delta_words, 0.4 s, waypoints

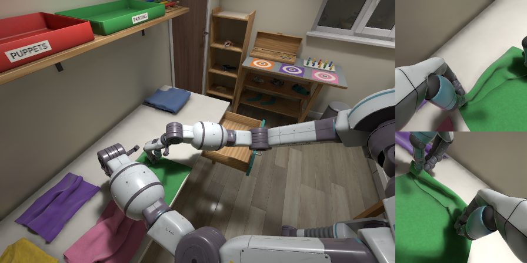R -204 820 640, -1 100 -1, -95 -1 31, 0, tips 20 53 153, 31 61 155, 8 60 154. L -340 783 494, 15 98 -10, 82 -18 -55, 0, tips 19 -52 152, 25 -71 154, 5 -68 153. Base. Camera 1649, 3 68 73, 100 -4 0

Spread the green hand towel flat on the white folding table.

R right 0t506537481i497474487m499488492 L left 22 down 10 away 9 tipaway 5 tipleft 7t507468485i504524490m501508496
